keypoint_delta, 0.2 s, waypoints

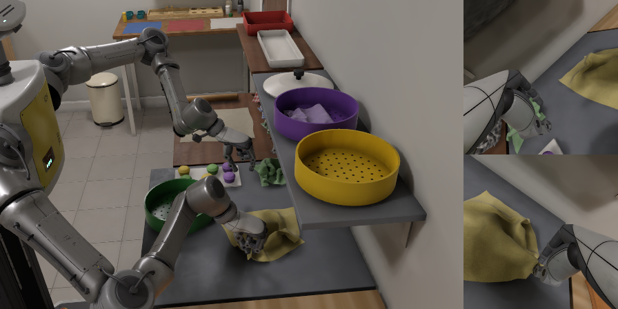R 29 877 894, 0 100 0, 100 0 -4, 0, tips 17 42 132, 18 59 134, 7 48 67, -11 46 60. L 15 818 1209, 16 99 -3, -97 16 16, 21, tips 14 -25 134, 16 -77 136, 7 -47 80, -11 -43 71. Base. Camera 919, -1 54 84, 100 3 0

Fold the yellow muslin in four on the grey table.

R509501487496500500505500502t500508497i501492497m500499501r500500500 L503501456495500501487505506t500500500i500500500m500500500r500500500 B500500500
